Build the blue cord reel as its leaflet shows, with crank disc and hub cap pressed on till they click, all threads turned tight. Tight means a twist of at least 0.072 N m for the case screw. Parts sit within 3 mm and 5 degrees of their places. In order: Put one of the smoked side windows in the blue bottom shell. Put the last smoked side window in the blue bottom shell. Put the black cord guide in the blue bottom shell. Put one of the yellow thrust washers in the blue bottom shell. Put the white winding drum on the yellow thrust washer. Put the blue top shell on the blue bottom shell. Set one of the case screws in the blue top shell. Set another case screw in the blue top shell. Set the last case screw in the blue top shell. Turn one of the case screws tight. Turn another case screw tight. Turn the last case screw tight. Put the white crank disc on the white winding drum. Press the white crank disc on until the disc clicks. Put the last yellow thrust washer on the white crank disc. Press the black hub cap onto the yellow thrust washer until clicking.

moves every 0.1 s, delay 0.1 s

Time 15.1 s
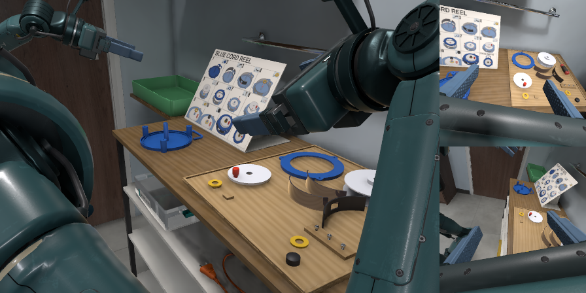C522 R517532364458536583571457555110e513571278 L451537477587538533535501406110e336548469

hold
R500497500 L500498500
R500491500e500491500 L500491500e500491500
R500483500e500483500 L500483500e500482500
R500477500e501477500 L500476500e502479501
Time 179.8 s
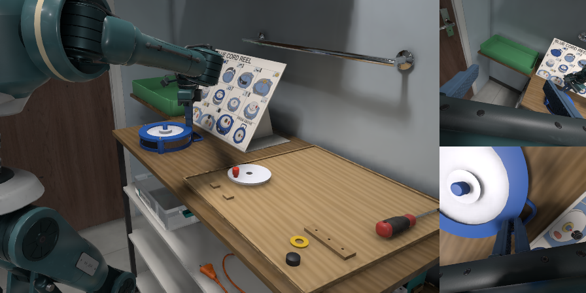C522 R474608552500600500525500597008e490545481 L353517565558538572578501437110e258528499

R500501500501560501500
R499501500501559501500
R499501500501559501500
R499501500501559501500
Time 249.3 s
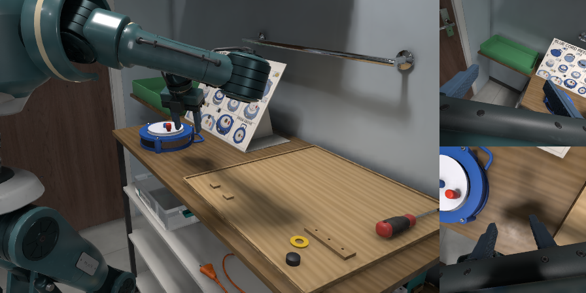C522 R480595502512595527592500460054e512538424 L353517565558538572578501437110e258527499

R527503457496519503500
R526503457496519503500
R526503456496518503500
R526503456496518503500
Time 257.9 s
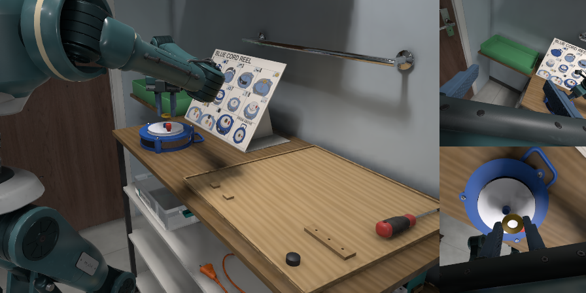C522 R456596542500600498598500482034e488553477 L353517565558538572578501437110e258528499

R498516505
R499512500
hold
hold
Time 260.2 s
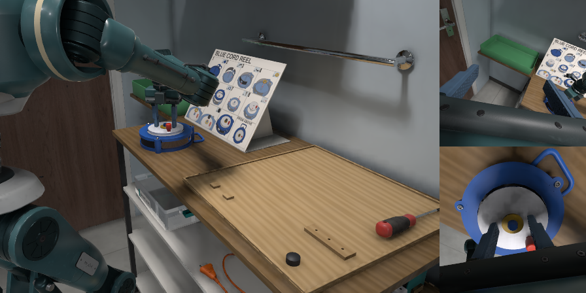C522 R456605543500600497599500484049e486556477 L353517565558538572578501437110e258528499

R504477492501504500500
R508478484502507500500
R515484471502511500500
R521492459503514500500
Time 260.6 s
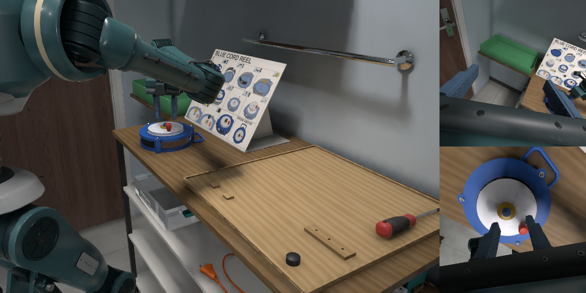C522 R458596538500600500597500477044e490554475 L353517565558538572578501437110e258528499

R524498453503516500500
R525501452503517499500
R526502451503518499500
R526502450503518499500
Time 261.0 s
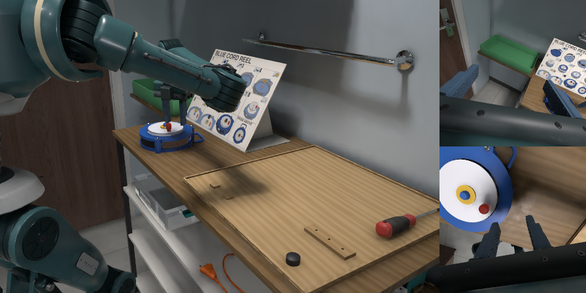C522 R468595518502600505589500455044e502553456 L353517565558538572578501437110e259528499

R526502450503518498500
R526502450503518498500
R526502450503518498500
R526502450503517498500
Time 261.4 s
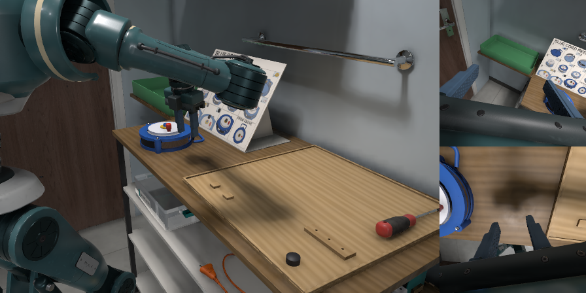C522 R479596497508599509574500433044e510545431 L353517565558538572578501437110e259528499

R526502450502517497500
R526502450502517497500
R527502449502518497500
R526501449501517497500e483438471
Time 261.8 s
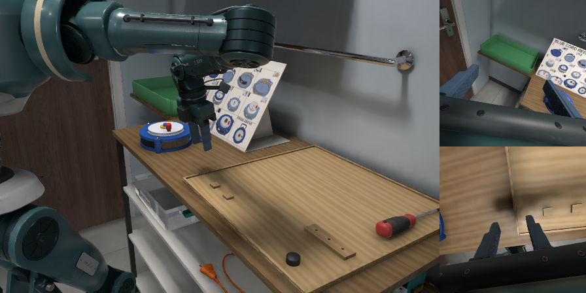C522 R490596476515598510555500416044e512520409 L353517565558538572578501437110e259528499

R526501449501517497500e479446474
R526501449501517497500
R526502449501518496500
R526502449500518496500
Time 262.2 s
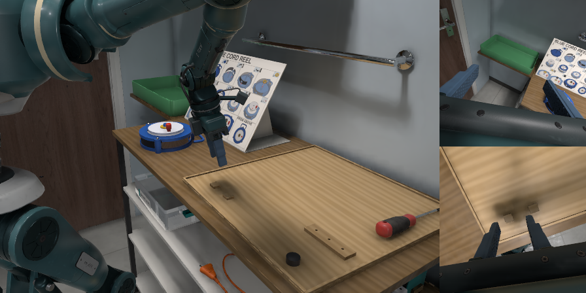C522 R501597455522597508531500405044e503496398 L353517565558538572578501437110e258528499

R527502448500517496500
R527501448500517496500
R525501448500517496500
R525502449499518496500
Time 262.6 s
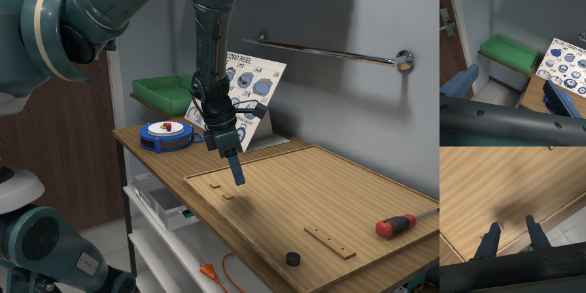C522 R513597433529596502506501400044e494484391 L353517565558538572578501437110e258528499

R526502447499518496500
R525502448499517496500
R525501448498517496500
R525503449498516496500e496499496
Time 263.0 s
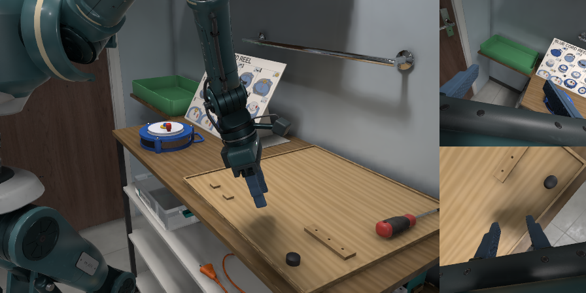C522 R523598411535594493480501402044e488481386 L353517565558538572578501437110e258528499

R523508453498513497500
R519513459499510498500
R514514470499506499500
R509513481
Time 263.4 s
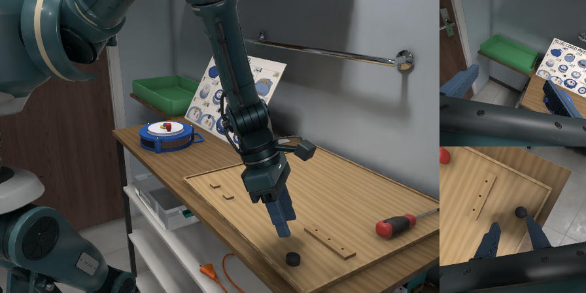C522 R533602391537592485462500408044e488484384 L353517565558538572578501437110e258528499

R504508492
hold
hold
hold
hold
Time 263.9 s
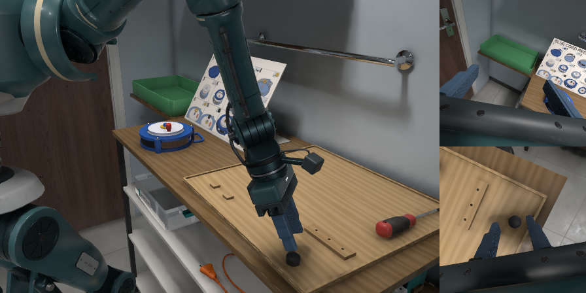C522 R534604389537592485462500408044e489486383 L353517565558538572578501437110e258528499

R502506499
R503513498500500500492
R503517499
R502517499
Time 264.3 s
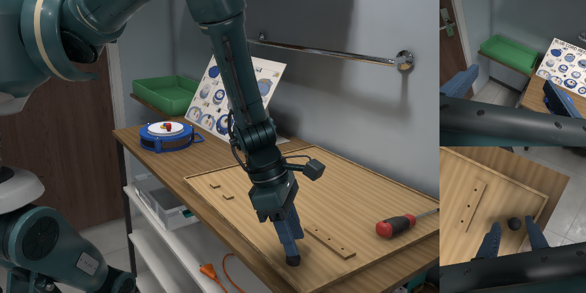C522 R535608389537592485462500408037e490488383 L353517565558538572578501437110e258528499

R501516500
R501514500
hold
R500502500
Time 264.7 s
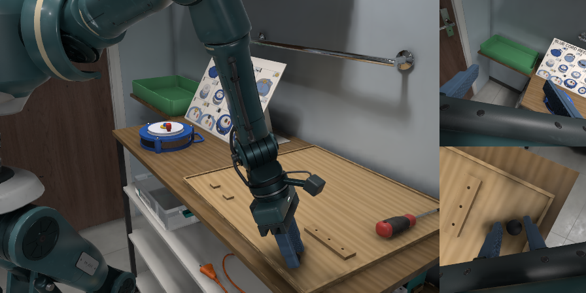C522 R536614388536592485462500408036e493495381 L353517565558538572578501437110e258528499

hold
R500500500500500500464
hold
hold
hold
